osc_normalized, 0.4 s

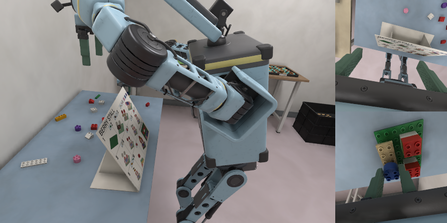R 506 -531 68, 2 -28 -96, 100 4 1, 30. L 464 180 501, 0 0 -100, 2 -100 0, 110. Base. Camera 230 828 681, -2 -88 -47, -99 -3 9

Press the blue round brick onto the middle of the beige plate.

[-0.006, 0.005, -0.079, -0.014, 0.001, -0.002, 1.00, 0.000, 0.000, 0.000, 0.000, 0.000, 0.000, -1.00, 0.000, 0.000, 0.000]
